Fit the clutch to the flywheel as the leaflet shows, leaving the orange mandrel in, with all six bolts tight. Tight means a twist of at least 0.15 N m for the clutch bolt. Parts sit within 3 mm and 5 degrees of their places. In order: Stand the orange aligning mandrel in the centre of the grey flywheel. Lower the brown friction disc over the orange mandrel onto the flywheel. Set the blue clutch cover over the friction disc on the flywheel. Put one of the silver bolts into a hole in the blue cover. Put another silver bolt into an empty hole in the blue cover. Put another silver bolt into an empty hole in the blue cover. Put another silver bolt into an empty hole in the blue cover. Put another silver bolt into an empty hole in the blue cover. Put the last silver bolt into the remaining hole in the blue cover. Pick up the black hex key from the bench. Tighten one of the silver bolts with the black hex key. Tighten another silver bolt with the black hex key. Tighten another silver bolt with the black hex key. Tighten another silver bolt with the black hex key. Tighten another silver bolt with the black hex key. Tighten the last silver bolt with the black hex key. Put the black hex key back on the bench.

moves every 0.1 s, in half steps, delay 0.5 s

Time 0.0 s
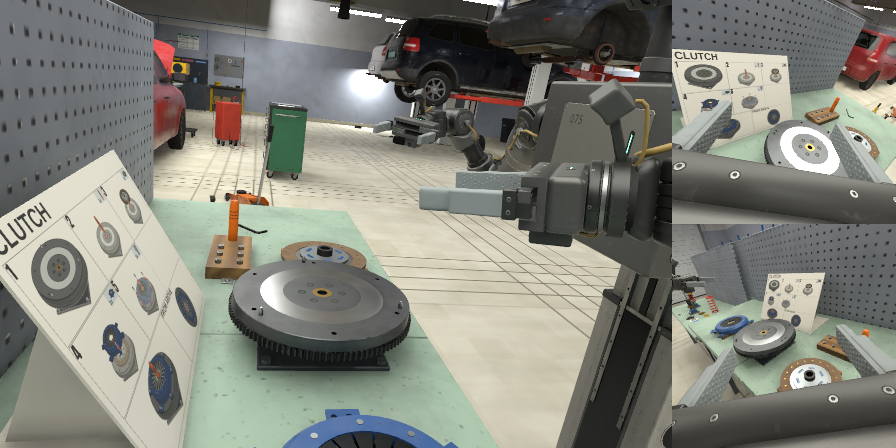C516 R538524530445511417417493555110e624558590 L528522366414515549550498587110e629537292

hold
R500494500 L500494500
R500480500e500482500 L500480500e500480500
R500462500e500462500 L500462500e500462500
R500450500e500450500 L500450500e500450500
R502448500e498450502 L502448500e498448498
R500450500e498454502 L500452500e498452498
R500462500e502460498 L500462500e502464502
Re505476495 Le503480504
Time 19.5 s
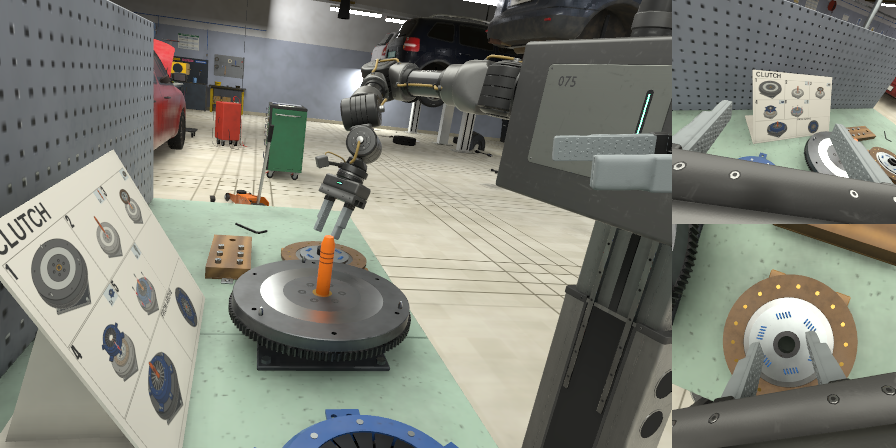C516 R502582497471592474433500574048e528494572 L542508334404515524524498597110e660522291

R502502500
hold
hold
R500500500500500500460
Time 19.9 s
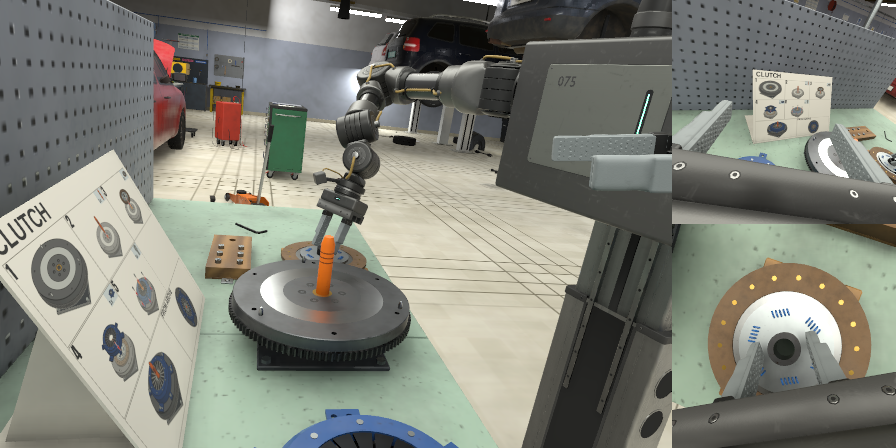C516 R502591496471592474433500574048e527497571 L542508334404515524524498597110e660522291

R500500500500500500460
R500500500500500500460
R500500500500500500460
hold
hold
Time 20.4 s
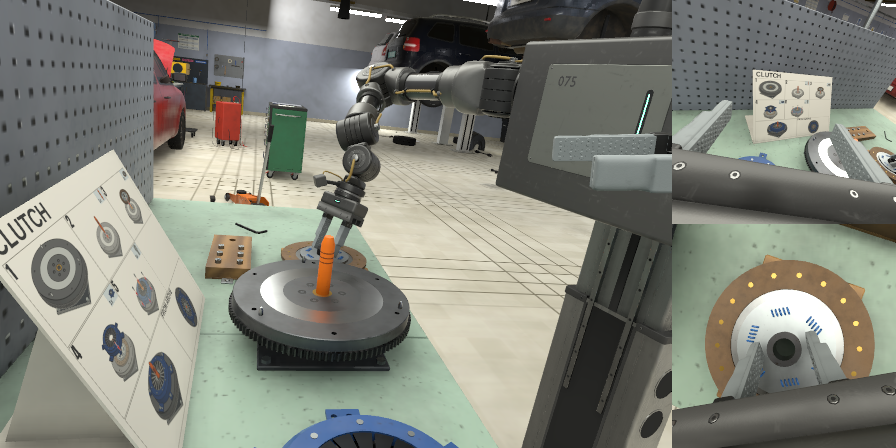C516 R502591496471592474433500574048e527498571 L542508334404515524524498597110e660522291

R500496500
R500482500
R495464497
R483440487
R473418476
R467404461
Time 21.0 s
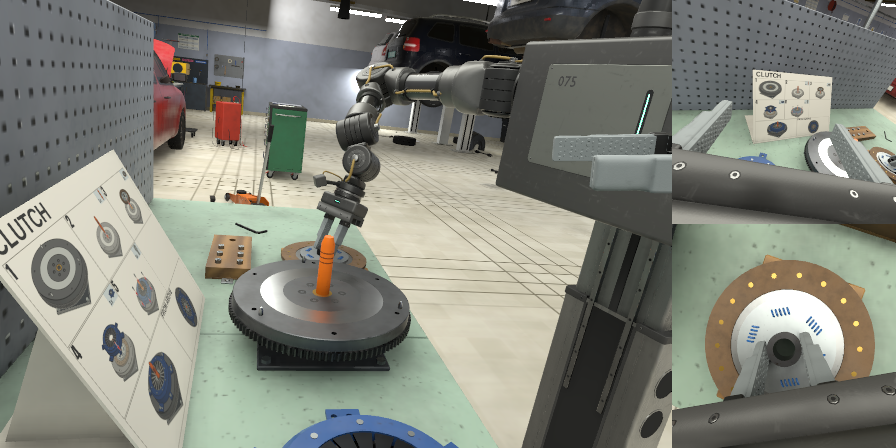C516 R502592496471592474433500574035e527498571 L542508334404515524524498597110e660522291

R464400447e456448457
R475408427e440440436
R488418413e433438419
R502428400e429434399
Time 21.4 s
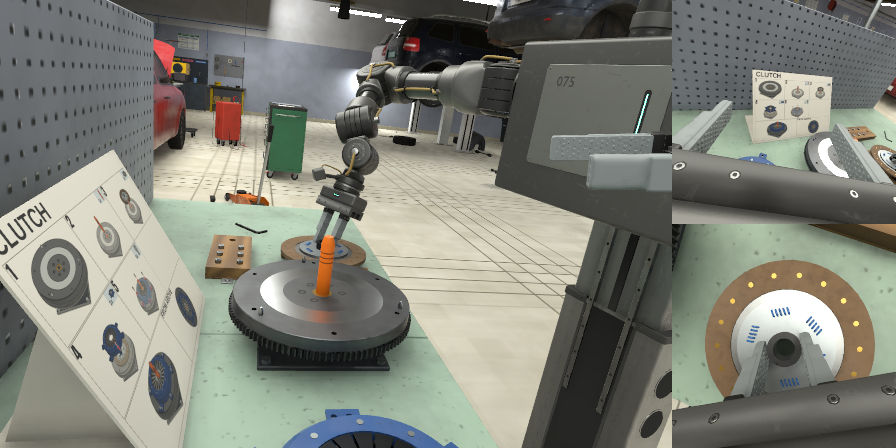C516 R501586496471592474433500574035e526496571 L542508334404516524524498597110e660522291

R508434395e434436390
R509438393e442436382
R509442393e456432380
R511448392e466438380
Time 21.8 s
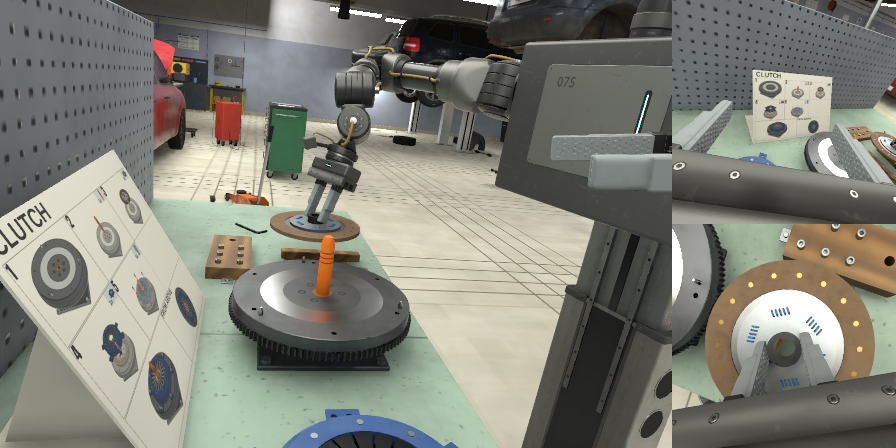C516 R494569486471592474433500574035e518486563 L542508334404516524524498597110e660522291

R513456390e474446377
R518470387e479462374
R518484387e485472373
R521492389e494480373
